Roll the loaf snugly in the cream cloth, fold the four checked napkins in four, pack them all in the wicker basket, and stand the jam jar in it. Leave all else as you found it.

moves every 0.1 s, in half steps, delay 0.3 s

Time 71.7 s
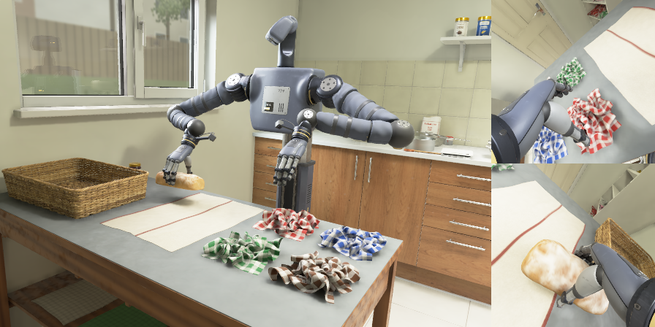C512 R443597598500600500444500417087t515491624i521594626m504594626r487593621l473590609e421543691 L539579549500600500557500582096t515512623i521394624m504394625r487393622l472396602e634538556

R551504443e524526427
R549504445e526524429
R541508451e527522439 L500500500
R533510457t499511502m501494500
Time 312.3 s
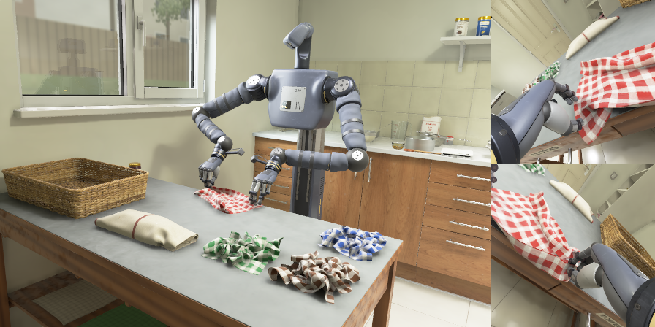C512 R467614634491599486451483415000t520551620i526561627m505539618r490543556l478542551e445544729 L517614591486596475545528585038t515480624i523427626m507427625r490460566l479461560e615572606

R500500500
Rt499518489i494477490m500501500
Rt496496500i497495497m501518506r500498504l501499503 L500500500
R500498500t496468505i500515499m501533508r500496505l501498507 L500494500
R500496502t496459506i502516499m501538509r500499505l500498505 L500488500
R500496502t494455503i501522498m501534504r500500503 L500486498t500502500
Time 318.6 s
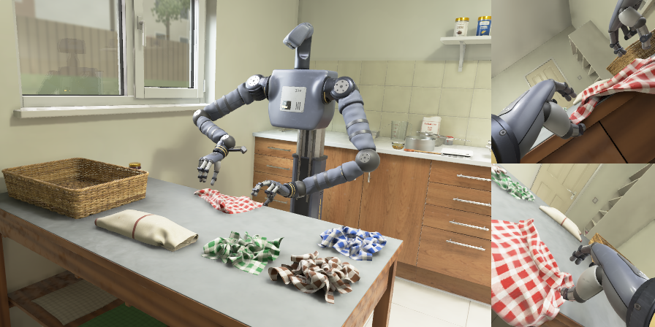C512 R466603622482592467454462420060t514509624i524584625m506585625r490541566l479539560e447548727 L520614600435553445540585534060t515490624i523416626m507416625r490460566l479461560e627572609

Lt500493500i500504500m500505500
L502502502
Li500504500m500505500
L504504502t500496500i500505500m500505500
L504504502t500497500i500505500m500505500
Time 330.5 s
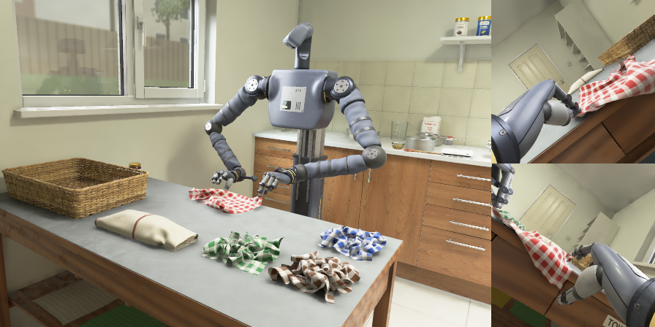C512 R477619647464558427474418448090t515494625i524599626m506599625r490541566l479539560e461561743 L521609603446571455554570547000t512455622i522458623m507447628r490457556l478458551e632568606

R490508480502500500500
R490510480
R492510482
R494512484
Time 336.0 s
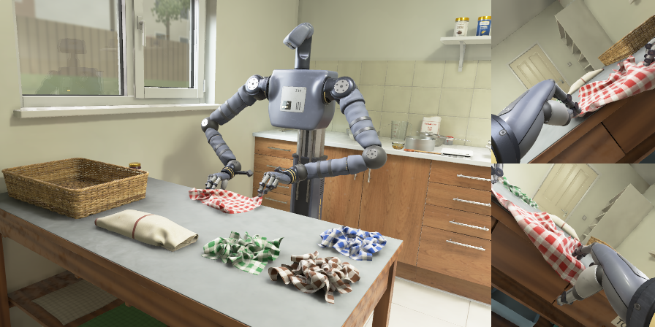C512 R472624638473579445465439429090t515494625i523600626m506599625r490540566l479539560e457558738 L522609603446571455554570547000t512455622i522458623m507447628r490457556l478458551e632568606

R490506484
R492506488i501498500
R494506492
Rm499500500
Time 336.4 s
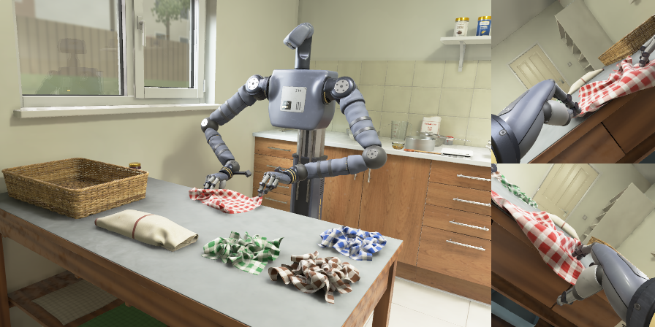C512 R471624635473580446464439429089t515494625i523599625m506599625r490540566l479539560e456558737 L522609603446571455554570546000t512455622i522458623m507447628r490457556l478458551e632568606

hold
Ri500499501
Rm500501501
Ri500499501
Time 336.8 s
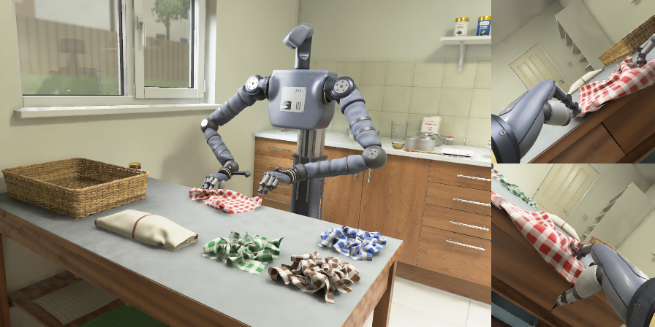C512 R470624633473580446464439429089t515494625i524598625m506599625r490540566l479539560e456558736 L522609603446571455554570546000t512455622i522458623m507447628r490457556l478458551e632568606

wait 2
R498504500502502500500i500498500
R500500502498502502500
R500494504496500502500m500499500
R502490508492500504500t500503500i500495500m500497500
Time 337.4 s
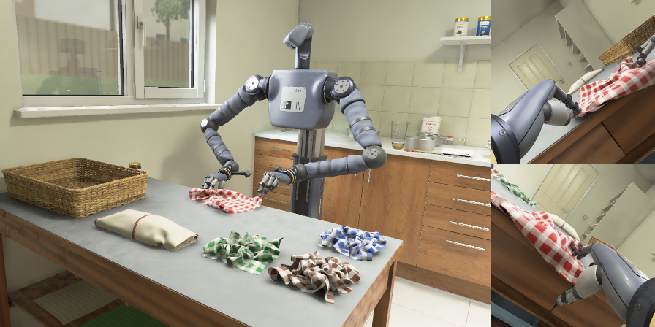C512 R470624633473580446464439429090t515494625i524600626m506600626r490540566l479539560e456558736 L521609603446571455554570547000t512455622i522458623m507447628r490457556l478458551e632568606

R504490512488502506500t500511500i500489500m500490500
R506492512486502508500i500489500m500489500
R504496514482500508500t500509499i500489499m500489499
R504500514480500510500t500509500i500490500m500488500e508510500
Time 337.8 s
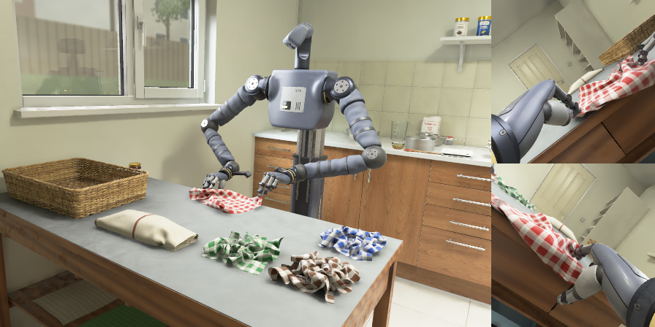C512 R470623634471576442466435432085t515496625i524595626m506598626r490540566l479539560e457559737 L521609603446571455554570547000t512455622i522458623m507447628r490457556l478458551e632568606

R504502516480500510500t500510500i500495500m500494500
R504500514478500510500t500504500i500496500m500495500
R504502516478500510500t500503500m500497500
R504502514480500510500
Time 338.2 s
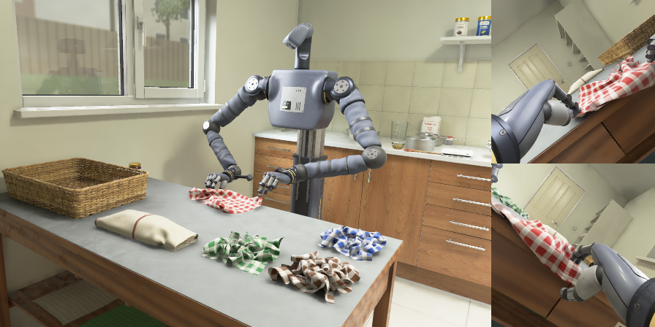C512 R471622637465566433470425441057t515510625i524581625m506583626r490540566l479539560e459561738 L521609603446571455554570547000t512455622i522458623m507447628r490457556l478458551e632568606

R504504514480500510500t500511499i499494500m500494499r500500498l500500498
R502504512480500510500t500503499i500498500m500498499r499500500l501500500
R502506510480500510500t500499500i500501500m500501500r500500501
R502508508478500510500r500500501l500500501
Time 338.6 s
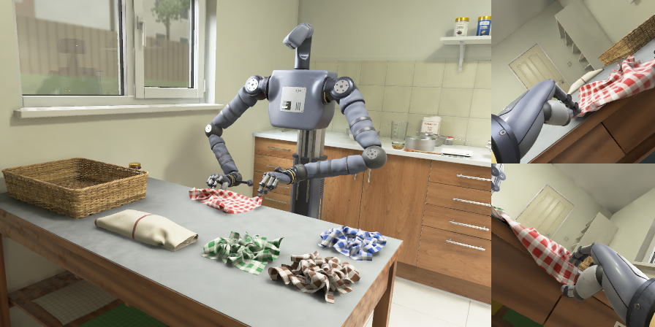C512 R472621640461553425476415452050t515514625i524578625m506579626r490540566l479539560e462564738 L521609603446571455554570547000t512455622i522458623m507447628r490457556l478458551e632568606

R502510508478500510500
R502510510480500510500
R502508510480500510500
R502508506480500510500
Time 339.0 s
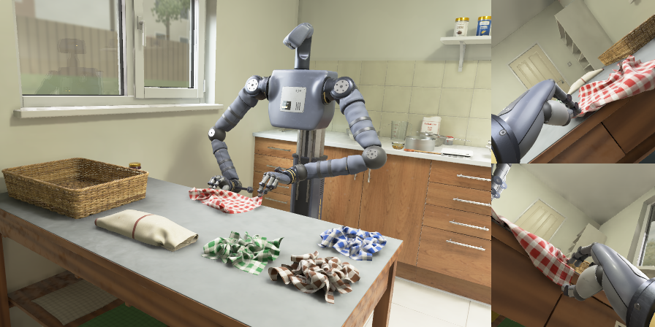C512 R472622642458536417484407468047t515516624i524578625m506578625r490540566l479539560e467569735 L521609603446571455554570547000t512455622i522458623m507447628r490457556l478458551e632568606

R498506500484500508500
R496506496488500506500
R490502488
R488500482
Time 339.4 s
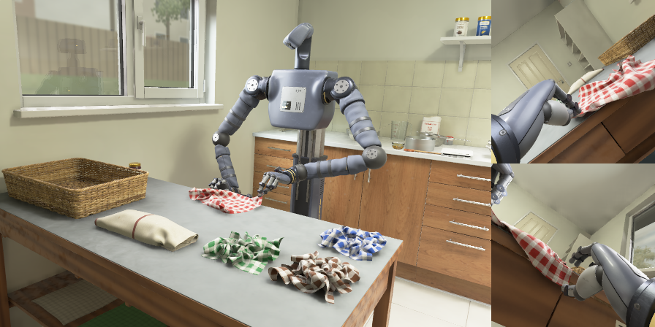C512 R472623643456520412491402482048t515515625i524578625m506578625r490540566l478539560e472574731 L521609603446571455554570547000t512455622i522458623m507447628r490457556l478458551e632568606

R486498480
R488500482
R490498486
R494494490
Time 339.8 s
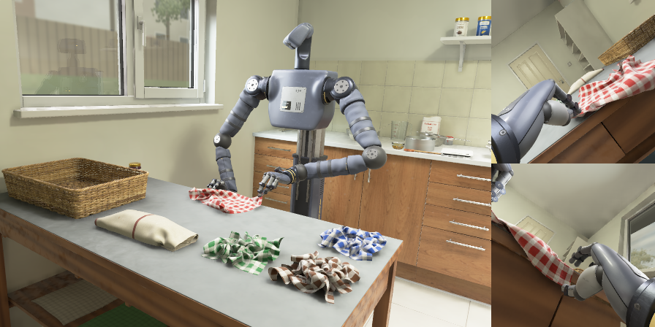C512 R470624641456515412493401486048t515515625i524578625m506578625r490540566l478539560e475576727 L521609603446571455554570547000t512455622i522458623m507447628r490457556l478458551e632568606

R498488498
R502486506
R508484512
R510482514
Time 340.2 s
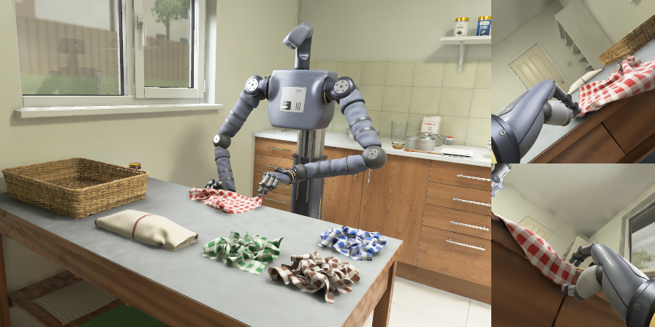C512 R468623638455516412493401486048t515515625i524578625m506578625r490540566l478539560e474576725 L521609603446571455554570547000t512455622i522458623m507447628r490457556l478458551e632568606

R510480514
R508480512
R504480508
R502482504
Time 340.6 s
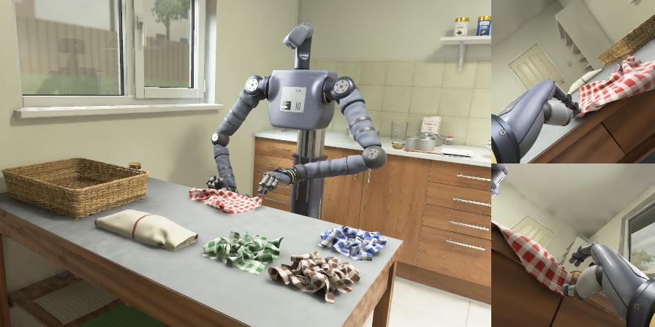C512 R470619640455516412493401486048t515515625i524578625m506578625r490540566l478539560e472574729 L521609603446571455554570547000t512455622i522458623m507447628r490457556l478458551e632568606

R500486498
R498490494
R494494492
R492498490
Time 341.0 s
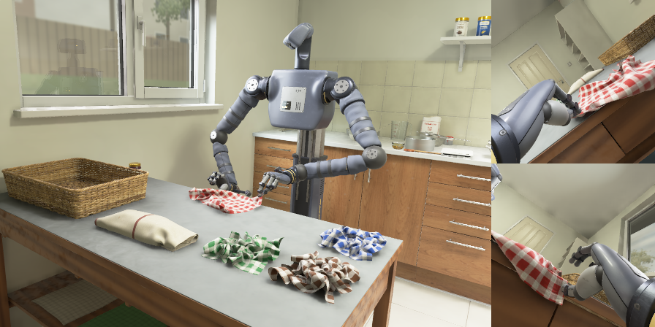C512 R471615642455516412493401486048t515515625i524578625m506578625r490540566l478539560e469572732 L521609603446571455554570547000t512455622i522458623m507447628r490457556l478458551e632568606

R492500488
R494498490
R494498492
R496500494
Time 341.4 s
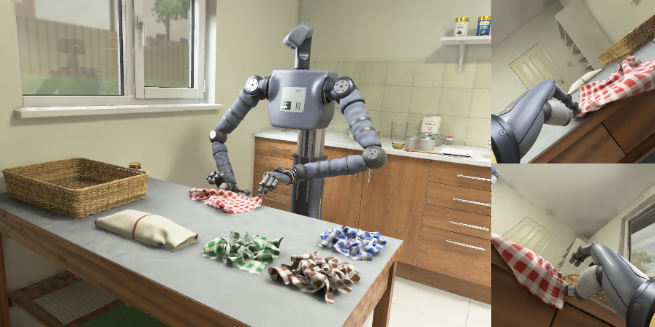C512 R470614640455516412493401486048t515515625i524578625m506578625r490540566l478539560e468571732 L521609603446571455554570547000t512455622i522458623m507447628r490457556l478458551e632568606

R498500496
hold
hold
hold
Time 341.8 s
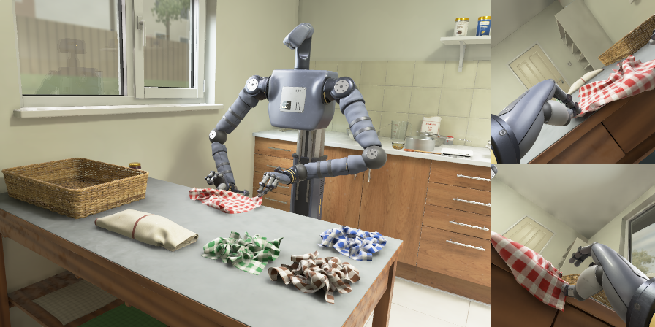C512 R468614638455516412493401486048t515515625i524578625m506578625r490540566l478539560e468571730 L521609603446571455554570547000t512455622i522458623m507447628r490457556l478458551e632568606

R504502504504500498500t500492500i500508500m500508500
R508504508508500496500t500489500i500511500m500511500
R512506512512500494500
R516506514516500492500
R516508510520500490500
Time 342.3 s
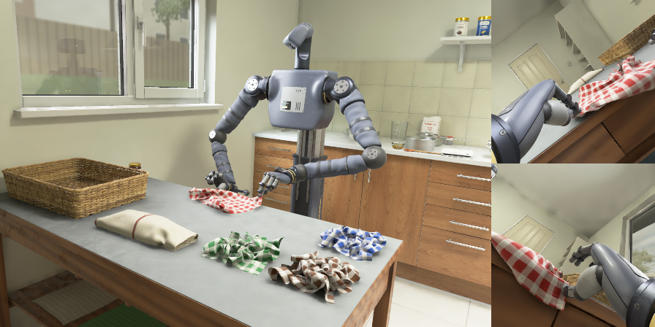C512 R469614639456518412492402484056t515511625i524582625m506583626r490540566l478539560e468571731 L521609603446571455554570547000t512455622i522458623m507447628r490457556l478458551e632568606

R514506504524500487500e482480516
R512504498526500487500
R510504492528500487500
R508504490528500485500
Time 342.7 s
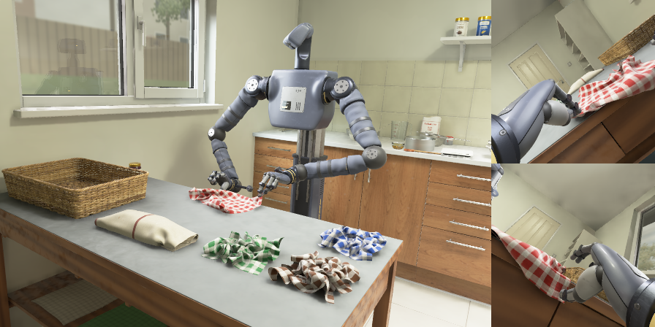C512 R472616641457529415487404474069t515505625i524589625m506589625r490540566l478539560e466569735 L521609603446571455554570547000t512455622i522458623m507447628r490457556l478458551e632568606

R508502490528498485500
R508502490528498485500
R510504488526500487500
R508506490522500490500
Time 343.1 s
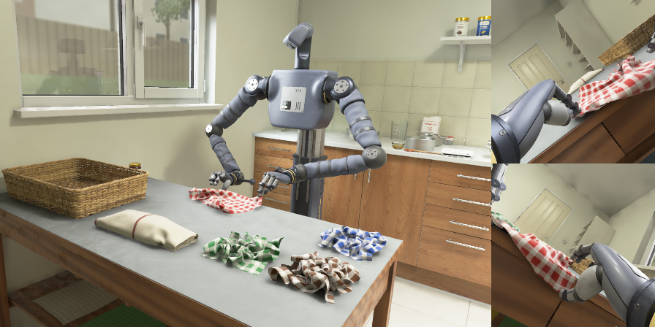C512 R474618640461553424476415453069t515505625i524589625m506589625r490540566l478539560e463564738 L521609603446571455554570547000t512455622i522458623m507447628r490457556l478458551e632568606

R506508492516500492500
R502512496508500496500
R500514498
R500516498
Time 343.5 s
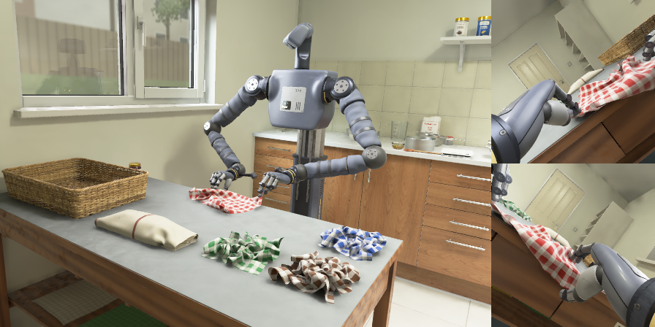C512 R476620638467569435469427439069t515505625i524589625m506589625r490540566l478539560e460562739 L521609603446571455554570547000t512455622i522458623m507447628r490457556l478458551e632568606

R500516498
R500512498
R500508498
R498506496
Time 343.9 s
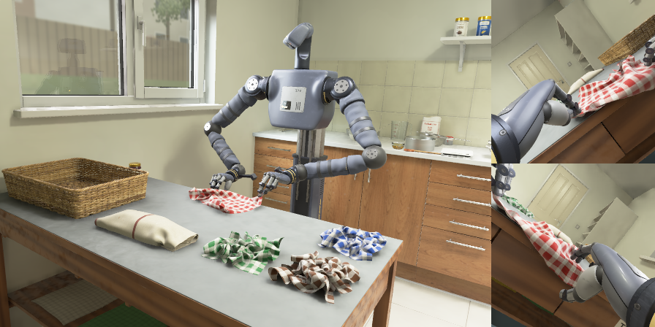C512 R476623637468570436468429437069t515505625i524589625m506589625r490540566l478539560e461562738 L521609603446571455554570547000t512455622i522458623m507447628r490457556l478458551e632568606

R496504494
R494504488m500499500
R492504484
R492504484i500499501
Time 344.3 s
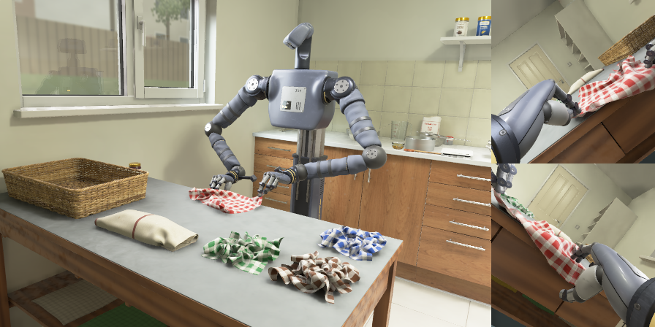C512 R476624637468570436469428438070t515505625i524590625m506590625r490540566l478539560e461563738 L521609603446571455554570546000t512455622i522458623m507447628r490457556l478458551e632568606

R492504484
R492502484e494498486
R492504484m500499501
R492504486
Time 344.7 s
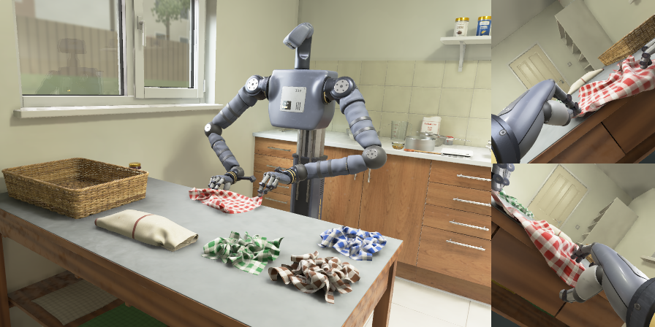C512 R475624634468570436469428438070t515504624i524590625m506590625r490540566l478539560e461564736 L521609603446571455554570547000t512455622i522458623m507447628r490457556l478458551e632568606

R494504490
Ri501498500
hold
hold
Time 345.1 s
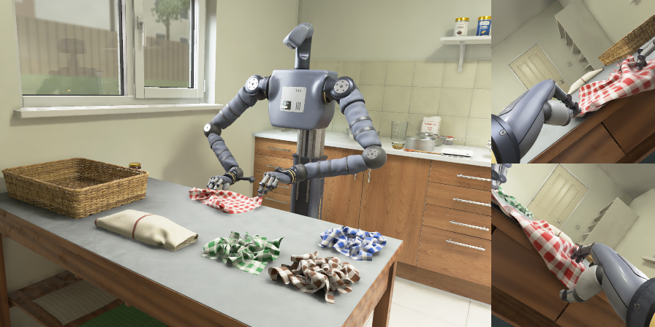C512 R474624632468570436469428438070t515504624i524590626m506589625r490540566l478539560e461564734 L521609603446571455554570547000t512455622i522458623m507447628r490457556l478458551e632568606

Ri500497500
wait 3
R498500500t500504500i500495500m500495500
R498496500500500500500t500505500
R498492502t500501500i500499500m500499500
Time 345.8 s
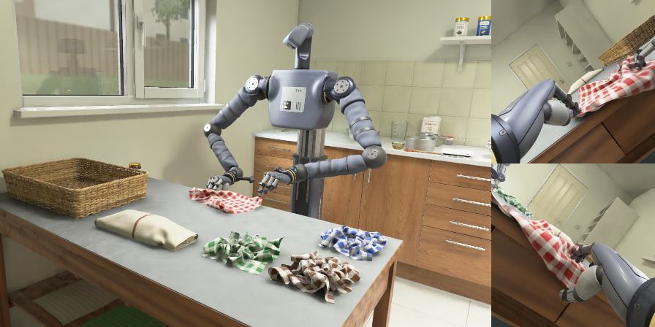C512 R474624631468570436469428438070t515504624i524590625m506589625r490540566l478539560e461564734 L521609603446571455554570547000t512455622i522458623m507447628r490457556l478458551e632568606

R498488506496500502500t500509500i499495500m500495499r500500499l501500499
R496488508492500504500t500501500i500498500m500498500r500501500l501500500
R496494512488500506500t500509499i500495500m500495499r500500499l500500499
R496504516484502508500t500498500i501500500m500500501r500500501l500499500
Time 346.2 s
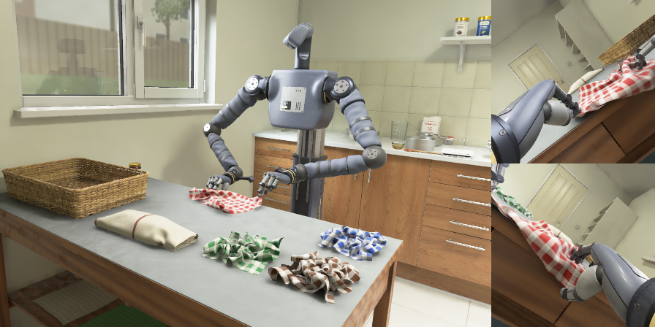C512 R473623631468569436469428438064t515508624i524587625m506587626r490540566l478539560e460563734 L521609603446571455554570547000t512455622i522458623m507447628r490457556l478458551e632568606

R498512518480504510500t500497500i500501500m500501500
R498512518476504513500
R496512518476502513500
R496514518478502512500
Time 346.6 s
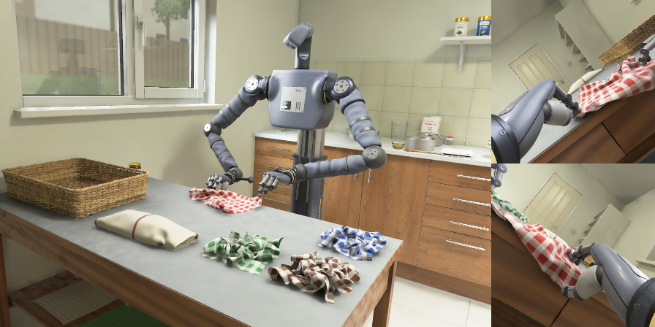C512 R473622634464562430472422444054t515514624i524583625m506583625r490540566l479539559e461564736 L521609603446571455554570547000t512455622i522458623m507447628r490457556l478458551e632568606

R496514518478502512500l500501500
R496514518478502510500
R496512518478504510500
R494510512482504510500
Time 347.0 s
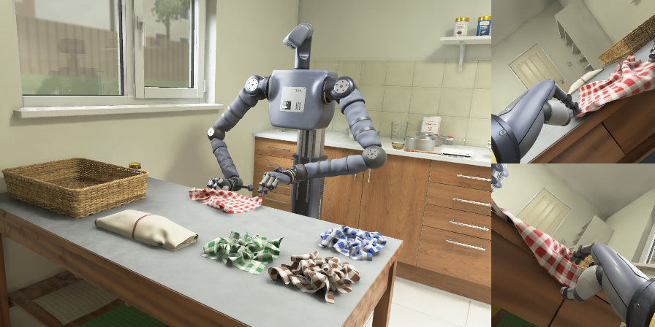C512 R472623637459548423478412457060t515510624i524584625m506585625r490540566l479538559e466569734 L521609603446571455554570547000t512455622i522458623m507447628r490457556l478458551e632568606

R492508504488502508500
R488504494
R486502486498500500500
R484502482
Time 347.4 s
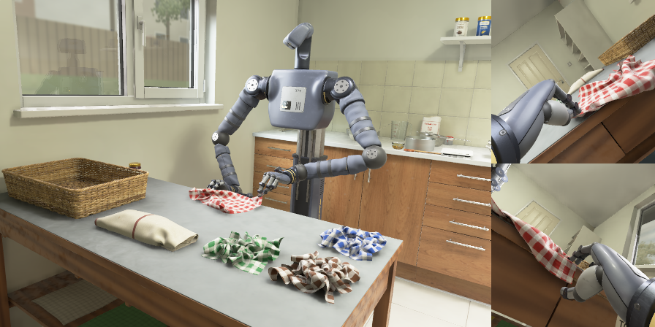C512 R470626641453530417485405474060t515509624i524584625m506585625r490540567l479539559e472574731 L521609603446571455554570547000t512455622i522458623m507447628r490457556l478458551e632568606

R484502484i500499500
R486502488m500499500
R490500490i500498500
R494498494m500498500
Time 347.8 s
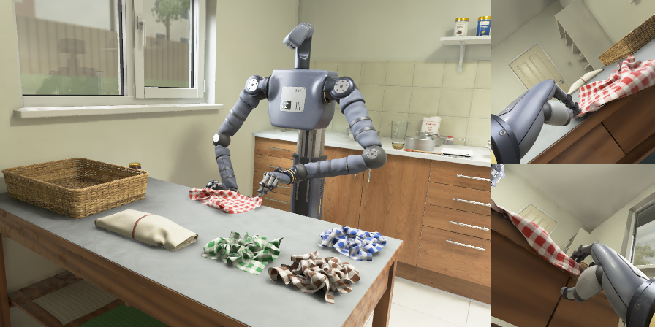C512 R468626638453526416487404477061t515509624i524585625m507585625r490540567l479539559e473575728 L521609603446571455554570547000t512455622i522458623m507447628r490457556l478458551e632568606

R496494496
R498490498m499498501
R500486500m500499500
R502484502m500501500
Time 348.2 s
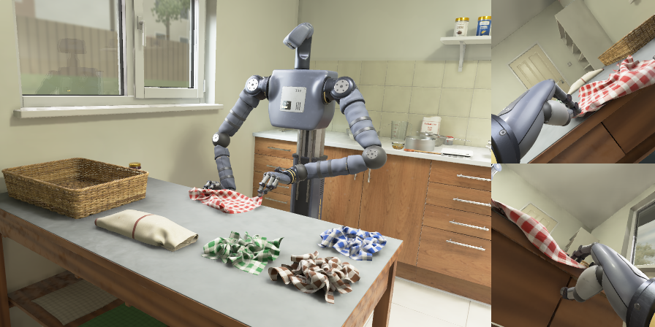C512 R466626637453527416487404477060t515509624i524585625m507585625r490540567l479539559e473575727 L521609603446571455554570547000t512455622i522458623m507447628r490457556l478458551e632568606

R502486502m500501500
R502488504i500501500
R502488504
R502488504
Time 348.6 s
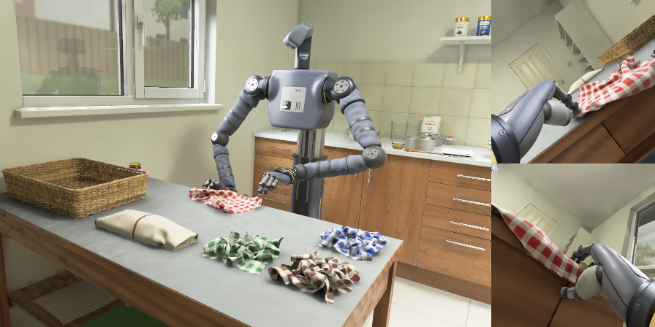C512 R466624636453527416487404476059t515509624i524584625m506583625r490540567l479539559e471573728 L521609603446571455554570547000t512455622i522458623m507447628r490457556l478458551e632568606

R502488504
R502490504
R502490502
R500492500
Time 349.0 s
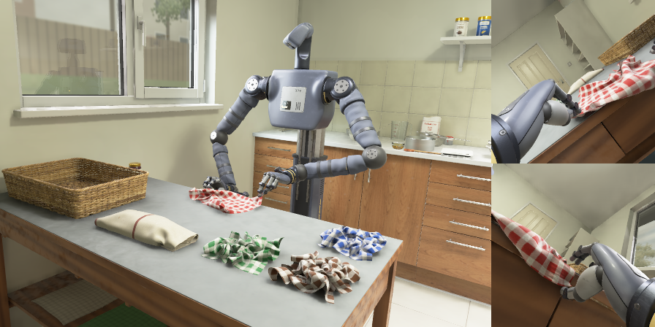C512 R466621637453527416487404476060t515509624i524584625m506584625r490540567l479539559e470572730 L521609603446571455554570547000t512455622i522458623m507447628r490457556l478458551e632568606

R500494500
hold
hold
R500500500
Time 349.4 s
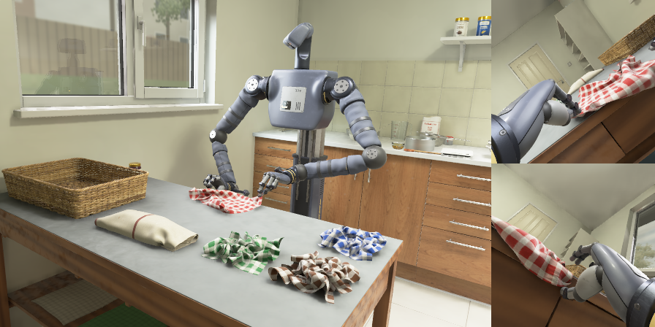C512 R466619638453527416487404476060t515509624i524584625m506584625r490540567l479539559e468571732 L521609603446571455554570547000t512455622i522458623m507447628r490457556l478458551e632568606

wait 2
R502496500
R502490500
R502486502
R504482502498502502500
R504482502e492492500
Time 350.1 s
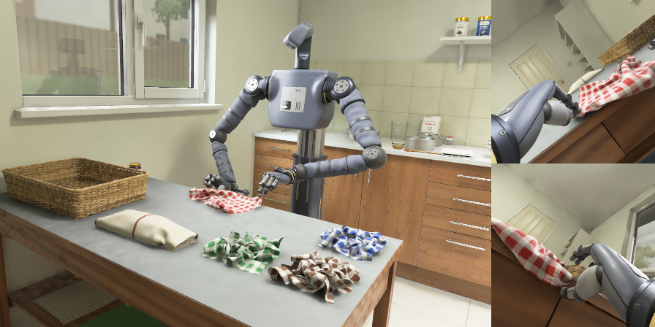C512 R466618638453527416487404476060t515509624i524584625m506584625r490540567l479539559e468571732 L521609603446571455554570547000t512455622i522458623m507447628r490457556l478458551e632568606

R504484500
R502486500
R502486498
R500488500
